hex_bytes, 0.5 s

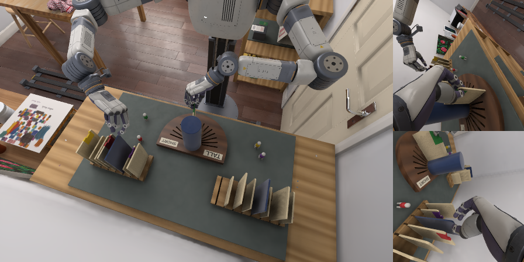R -283 591 305, -11 78 -61, 96 -6 -26, 16, tips 15 32 125, 23 62 126, 7 62 125, -10 40 67, -21 39 60. L -15 669 458, -9 93 -37, 99 7 -8, 0, tips 15 -39 125, 24 -54 126, 6 -55 125, -10 -43 56, -22 -42 51. Base. Camera 1678, -1 89 45, 100 1 0

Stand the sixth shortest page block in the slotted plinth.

800800800800800800D60800800800800800800800800800800800800800800800800800800800800800D5F7D993983781370681B80272C82A80381382B7FB80D834800800800
